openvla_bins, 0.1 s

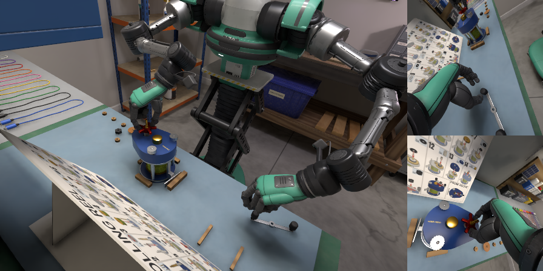R -171 -28 608, -15 79 60, -88 17 -45, 10, tips 15 29 124, 16 65 125, 6 43 72, -10 40 64, -21 39 57. L 145 180 528, -15 78 61, 96 26 -10, 31, tips 15 -24 124, 24 -70 126, 6 -70 125, -10 -40 66, -22 -39 59. Base. Camera 525, 12 -79 -60

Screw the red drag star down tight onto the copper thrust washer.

128 128 128 127 135 133 0 128 128 128 128 128 128 128 128 127 128 128 127 128 128 128 128 128 128 128 128 128 82 128 128 128 128 128 128 128 128 128 128 128 128 128 128 128 128 128 128
